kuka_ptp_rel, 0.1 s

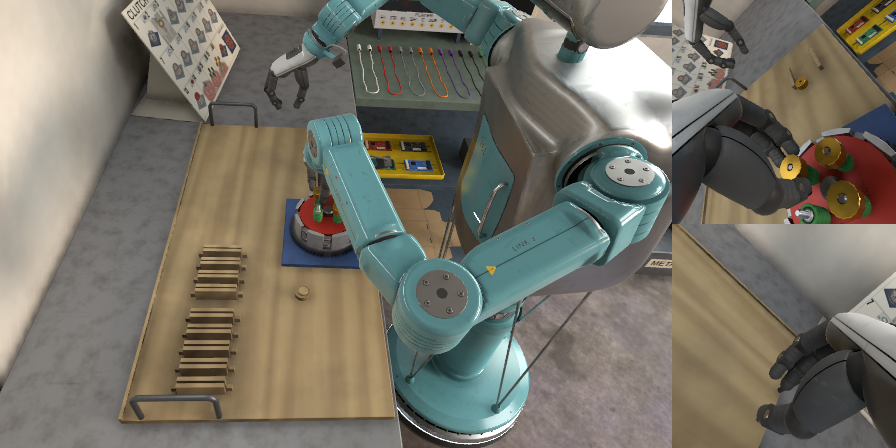R joints 114 61 -107 117 61 -64 64, 536 -271 969, 0 0 -100, 100 0 0, 26, tips 15 26 125, 24 68 125, 6 67 125. L joints 86 32 -74 106 84 -65 -7, 466 21 961, 2 0 -100, -21 98 0, 22, tips 17 -28 124, 24 -65 124, 6 -65 125. Torso joints 262. Base. Camera 508 676 1552, -8 -69 -72, -100 4 8

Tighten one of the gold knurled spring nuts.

R: PTP_REL {A1 -0.02, A2 0.00, A3 -0.01, A4 -0.07, A5 0.01, A6 0.05, A7 -0.05}
R: GRIP(26.2)
L: PTP_REL {A1 0.29, A2 -0.87, A3 -0.82, A4 3.19, A5 -8.14, A6 -3.90, A7 15.61}
L: GRIP(18.0)
L: SET_thumb({thumb_x 0.0, thumb_y -4.0, thumb_z 1.0})
L: SET_index({index_x 0.3, index_y 4.6, index_z 0.1})
L: SET_middle({middle_x 0.0, middle_y 4.1, middle_z 1.0})
